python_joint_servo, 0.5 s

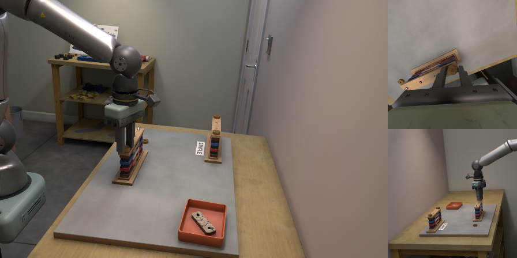R joints 54 2 -42 115 1 64 -164, 9 -386 125, 0 0 -100, -93 37 0, 31. Torso joints 404. Base. Camera -752 -579 501, 93 2 -38, 5 -99 8
arm.servo_j([0.937, 0.035, -0.731, 2.001, 0.025, 1.117, -2.869])
arm.gripper.move(0.031)
torso.move(0.404)
base.move(0.000, 0.000, 0.000)

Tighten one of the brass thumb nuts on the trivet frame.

arm.servo_j([0.939, 0.036, -0.728, 2.001, 0.025, 1.117, -2.961])
arm.gripper.move(0.024)
